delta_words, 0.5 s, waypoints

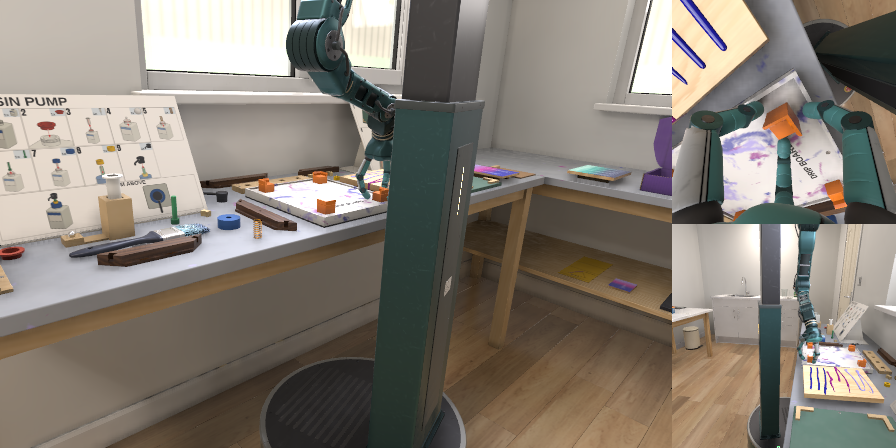R 132 286 1165, 1 100 0, -33 0 -94, 54, tips 0 -36 152, 30 17 152, -31 18 153. Base. Camera 1086, 1 31 95, 100 -5 0

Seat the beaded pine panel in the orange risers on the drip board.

R up 70 open 1t500500500i501500501m500501500 B500500500
